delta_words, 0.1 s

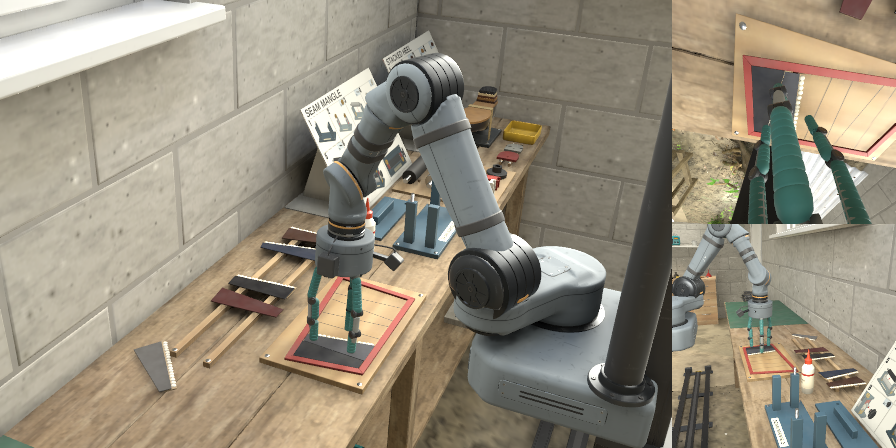R 30 814 1176, -3 100 -7, -53 4 84, 71. Base. Camera 855, 1 45 89, 100 -3 0

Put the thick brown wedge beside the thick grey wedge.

R up 3 away 1 tipaway 0
